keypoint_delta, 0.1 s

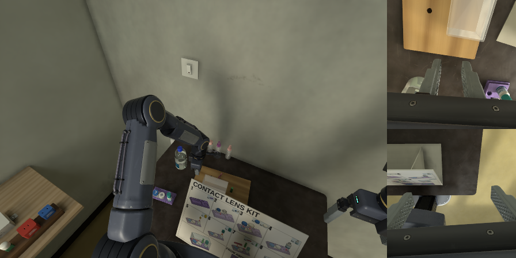R 401 469 139, 0 100 0, 91 0 -40, 110. L 24 762 496, 0 100 0, -29 0 -96, 28. Base. Camera 1590, 0 69 72, 100 0 0

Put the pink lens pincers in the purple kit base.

R500500500500500500500501500 L545495506517499498481500501 B500500500
